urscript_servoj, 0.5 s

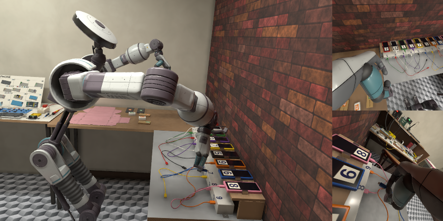R joints 129 40 -125 101 -90 102 -18, 653 -308 117, -11 -1 -99, -29 -96 4, 0, tips 24 49 133, 28 66 135, 9 55 79. L joints 148 99 -96 115 -69 94 -140, 452 484 419, -34 -48 -81, -91 -6 42, 10, tips 24 -37 133, 26 -80 136, 9 -54 93. Torso joints 462. Base. Camera 435 -1366 707, 4 96 -28, 100 -2 6
servoj([2.2479, 0.6973, -2.1869, 1.7696, -1.5702, 1.7779, -0.3094]) # right
rq_move(255) # right
set_thumb([0.024, 0.049, 0.133]) # right
set_index([0.028, 0.066, 0.135]) # right
set_middle([0.009, 0.055, 0.079]) # right
servoj([2.5869, 1.7364, -1.6773, 2.0146, -1.1968, 1.6371, -2.4465]) # left
rq_move(234) # left
set_thumb([0.024, -0.037, 0.133]) # left
set_index([0.026, -0.080, 0.136]) # left
set_middle([0.009, -0.054, 0.093]) # left
set_torso([0.462])
set_base([0.000, 0.000, 0.0000])

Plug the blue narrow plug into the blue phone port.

servoj([2.2102, 0.6545, -2.1781, 1.6492, -1.5911, 1.7587, -0.3747]) # right
set_thumb([0.028, 0.071, 0.118]) # right
set_index([0.033, 0.046, 0.120]) # right
set_middle([0.009, 0.054, 0.079]) # right
servoj([2.5874, 1.7369, -1.6767, 2.0155, -1.1964, 1.6379, -2.4459]) # left
set_thumb([0.024, -0.036, 0.133]) # left
set_index([0.026, -0.079, 0.136]) # left
set_middle([0.009, -0.054, 0.092]) # left
set_base([0.000, 0.000, -0.0002])
